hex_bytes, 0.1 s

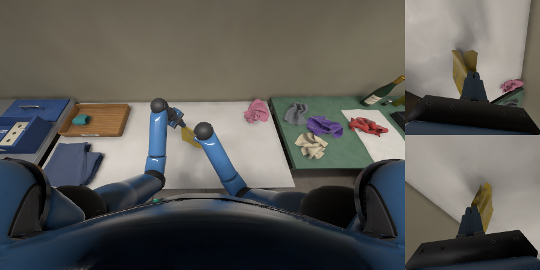R -5 656 376, -4 90 44, -52 35 -78, 2. L -117 657 448, 32 92 20, 52 -35 78, 2. Base. Head 0 60. Camera 861, 0 87 50, 100 0 0

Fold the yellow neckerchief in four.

7DE7A17DC8217CB78CFDE80C8167B47AD8387A4FF7800800800800800
